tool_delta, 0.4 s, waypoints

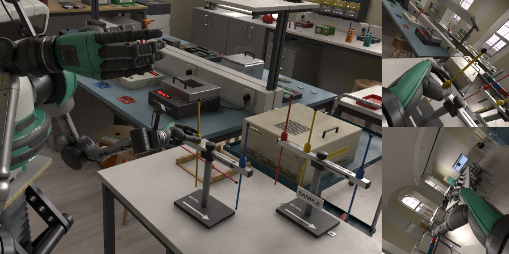R -72 140 654, 86 -15 48, 47 -10 -88, 96, tips 15 -12 123, 21 106 124, 4 106 125, -13 107 122, -28 104 102. L 54 562 1143, 93 30 21, 23 -1 -97, 20, tips 15 -28 125, 25 -62 126, 6 -64 125, -10 -43 56, -22 -41 51. Base. Camera 822, 3 42 91, 100 -7 0

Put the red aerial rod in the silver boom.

R500500499 L509500429500500500519t500508499i499487499m500490500r500501507l500501505
